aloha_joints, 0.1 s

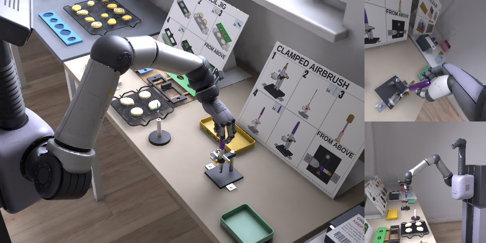R joints 146 -6 1 90 -35 -66 114, 515 -220 157, 0 0 -100, -5 -100 0, 17, tips 12 24 104, 20 54 105, 5 54 105, -8 34 55. Torso joints 663. Base. Camera -240 -892 972, 53 59 -61, 74 -68 -1
[2.554, -0.108, 0.010, 1.571, -0.620, -1.145, 1.998, 0.21, 0.012, 0.024, 0.104, 0.020, 0.054, 0.105, 0.005, 0.054, 0.105, -0.008, 0.034, 0.055, 0.663, 0.000, 0.000, 0.000]

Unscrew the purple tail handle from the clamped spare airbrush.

[2.355, -0.119, -0.077, 1.235, -0.361, -1.541, 2.315, 0.21, 0.012, 0.024, 0.104, 0.020, 0.053, 0.105, 0.005, 0.054, 0.105, -0.008, 0.034, 0.055, 0.664, 0.000, 0.000, 0.000]
